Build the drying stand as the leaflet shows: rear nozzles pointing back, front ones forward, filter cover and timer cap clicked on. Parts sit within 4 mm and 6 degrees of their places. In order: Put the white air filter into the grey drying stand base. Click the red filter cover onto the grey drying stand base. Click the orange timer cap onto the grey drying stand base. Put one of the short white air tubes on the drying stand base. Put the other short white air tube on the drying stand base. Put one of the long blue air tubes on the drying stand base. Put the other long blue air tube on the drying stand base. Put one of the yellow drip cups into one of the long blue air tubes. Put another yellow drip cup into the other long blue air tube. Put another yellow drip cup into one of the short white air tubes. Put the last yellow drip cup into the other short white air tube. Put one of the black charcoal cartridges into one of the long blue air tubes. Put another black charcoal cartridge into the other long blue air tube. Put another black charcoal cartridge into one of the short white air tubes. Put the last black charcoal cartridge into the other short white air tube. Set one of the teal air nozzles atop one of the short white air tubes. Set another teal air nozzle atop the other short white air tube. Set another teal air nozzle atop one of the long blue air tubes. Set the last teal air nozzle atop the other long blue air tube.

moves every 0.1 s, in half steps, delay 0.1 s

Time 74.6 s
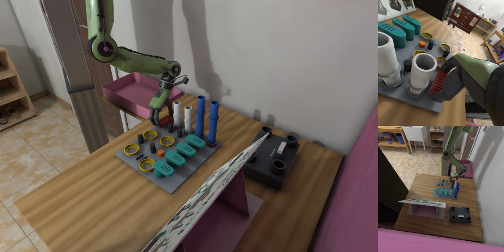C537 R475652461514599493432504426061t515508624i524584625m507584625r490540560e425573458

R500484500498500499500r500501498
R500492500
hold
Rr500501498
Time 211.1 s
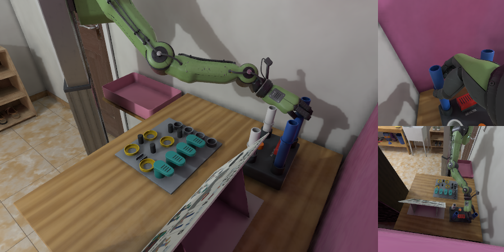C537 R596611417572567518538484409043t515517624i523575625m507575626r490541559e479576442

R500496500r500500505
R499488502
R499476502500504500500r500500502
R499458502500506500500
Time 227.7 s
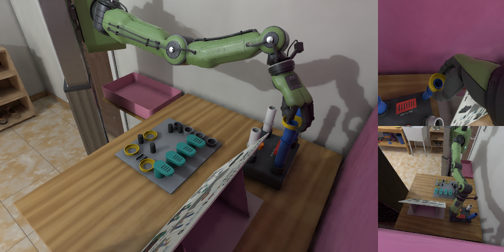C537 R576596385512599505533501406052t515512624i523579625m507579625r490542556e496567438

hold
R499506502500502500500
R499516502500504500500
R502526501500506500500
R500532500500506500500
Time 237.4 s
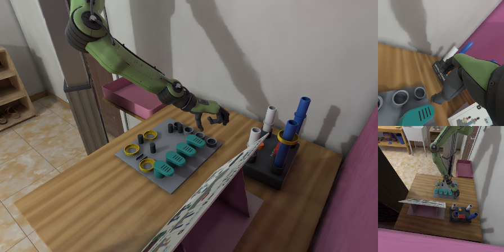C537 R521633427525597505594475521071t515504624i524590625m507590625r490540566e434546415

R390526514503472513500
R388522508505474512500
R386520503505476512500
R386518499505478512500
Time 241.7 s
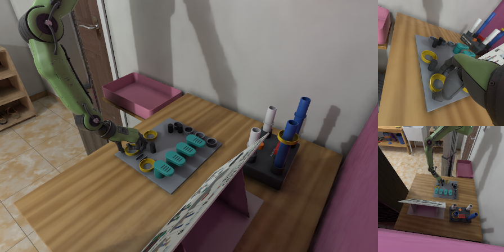C537 R447658420500599515596496527054t515511624i524579625m506580626r490540566e402545419

Rt500510499i500497500m500498499r500500498
Rt501516499i500494500m500496499r500500497
Rt501514499m500494499
Rt501514499i499491499m500492499r500500497
R500494500500496500500r500500497
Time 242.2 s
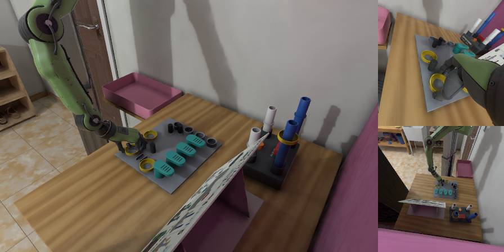C537 R447658420500599515596496527052t515513624i524580626m507580626r490540564e402545419

R500486500500492500500
R500478500500488500500i499492499r500500497
R500474500500486500500
R500474500500484500500r500501497
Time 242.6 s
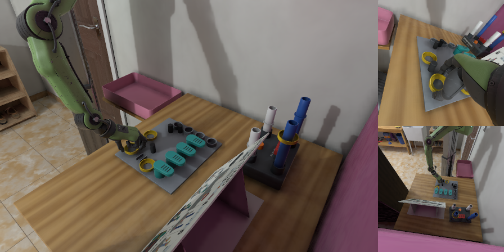C537 R447655420500599514595496531052t515512625i524579625m507579626r490540560e402543417

R499476502500486500500
R501482503500490500500
R501488503500492500500r500501498
R500492500
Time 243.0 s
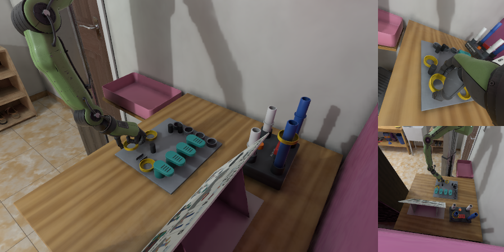C537 R447651420498599514591496540052t515512625i524579625m507579626r490541558e404538414

hold
Rr500501499
hold
hold
R502492501500496500500
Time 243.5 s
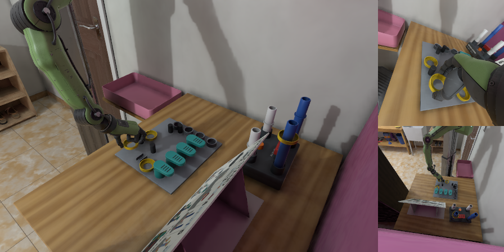C537 R447650420498599514591496542052t515512625i524579625m507579626r490543555e404537413

R508482502500488500500
R529472508498482499500
R555470512496480500500
R580474516492484498500
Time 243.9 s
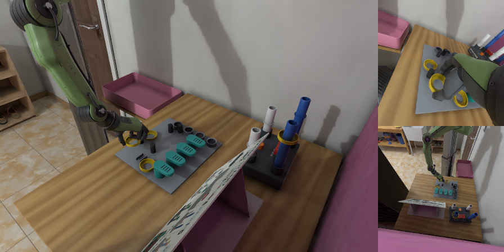C537 R451646421497599513586496550052t515512625i524579625m507579626r490543555e407533411

R597482520488490496500
R606486525488498494500
R606488525486506493500
R606488525485512490500
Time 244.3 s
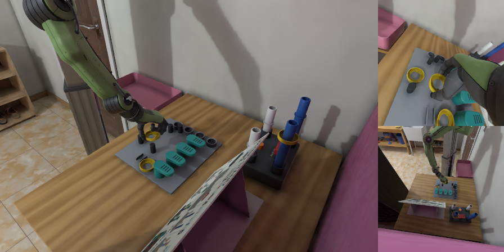C537 R471642425499600505584498555052t515512625i524579625m507579626r490543555e419530407

R605486524485514490500
R605482524484518487500
R602478525484522487500
R596474524486524488500
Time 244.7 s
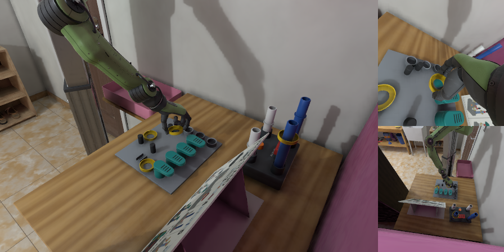C537 R492638429506600493589497545052t515512625i524579625m507579626r490543555e426532408

R586472521486524488500
R580470520486526488500
R573466519488528489500
R568464516489528490500
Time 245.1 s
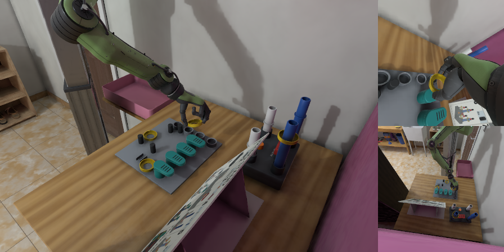C537 R510632433512598482596494529052t515512625i524579625m507579626r490543555e430538410

R563462514488528492500
R560460510488528492500
R556456508488528494500
R554452505489530495500
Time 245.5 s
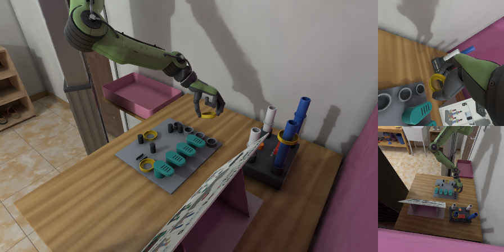C537 R522624435513595472599490509052t515512625i524579625m507579626r490543555e434545414

R551448501488530496500t502514498
R548444498490530497500
R546442494490530497500
R543436490490530497500
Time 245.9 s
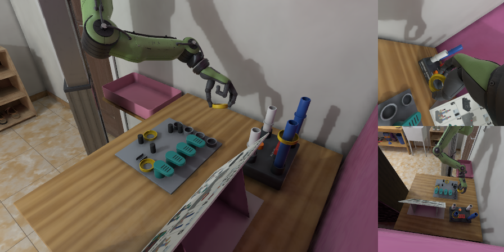C537 R532613435508593463599487489052t516512624i524579625m507579626r490543555e440552420

R541432485491530500500
R536428482491528500500
R532428480491528500500
R524432479493524501500
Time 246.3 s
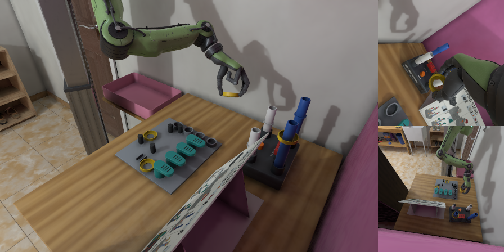C537 R540600432500590457594485470052t516512624i524579625m507579626r490543555e450555425

R518442482496520500500
R512456486496516500500
R505468489497510501500
R501484494
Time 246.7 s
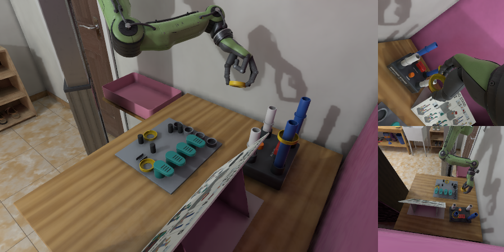C537 R543589429493589454589485457052t516512624i524579625m507579626r490543555e458554428

R499494497500502500500
hold
R500498500500500500500
hold
R500504500
R500514500t500514498m500494498e498514499
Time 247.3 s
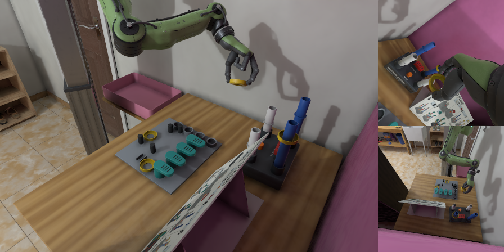C537 R543588429493588454589485456052t516512624i524579625m507579626r490543555e459553428

R499526502e500526500
R499534502e500538500
R502542501e500542500
R502552501e497546501
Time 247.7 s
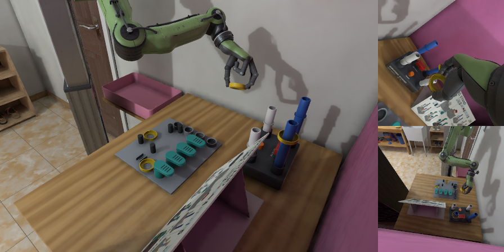C537 R543592429493588454589485456052t516512624i524579625m507579625r490543555e459558428

R499556502e497550501
R499552502e497548501
R499550502e500548500
R502548501e500546500
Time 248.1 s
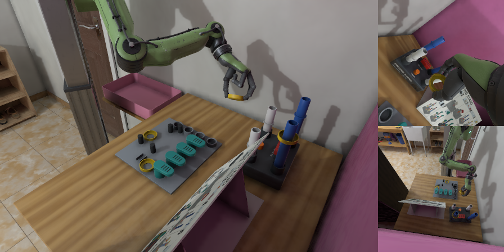C537 R543603429493589454589485456052t516512624i524579625m507579625r490543555e458568428

R502550501e500548500
R502548501e500548500
R499548502e500546500
R499546502e500546500
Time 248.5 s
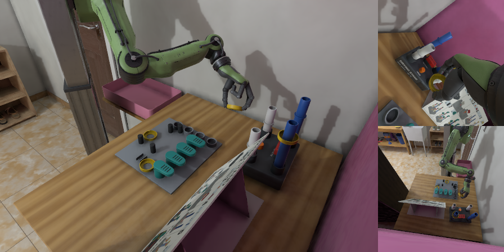C537 R544613429493589454589485456052t516512624i524579625m507579625r490543555e458578428

R499548502e500546500
R502546501e500546500
R502550501e500546500
R499548502e500546500
